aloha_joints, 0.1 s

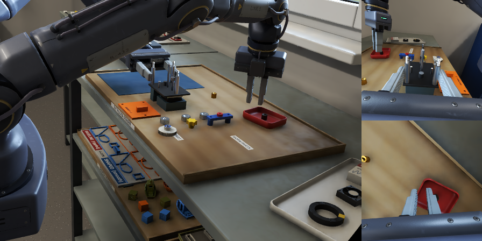R joints -8 68 19 38 -34 76 -22, 680 -57 61, 10 10 -99, 71 -71 0, 17. L joints 21 51 3 86 56 80 41, 510 116 80, 0 -99 -13, -100 1 0, 65. Torso joints 410. Camera 37 -844 405, 45 80 -39, 88 -46 8
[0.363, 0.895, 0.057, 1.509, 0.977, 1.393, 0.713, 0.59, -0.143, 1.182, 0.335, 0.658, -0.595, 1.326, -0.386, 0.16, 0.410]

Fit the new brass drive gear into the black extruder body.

[0.361, 0.896, 0.056, 1.509, 0.975, 1.389, 0.713, 0.50, -0.236, 1.211, 0.328, 0.668, -0.588, 1.288, -0.288, 0.24, 0.410]
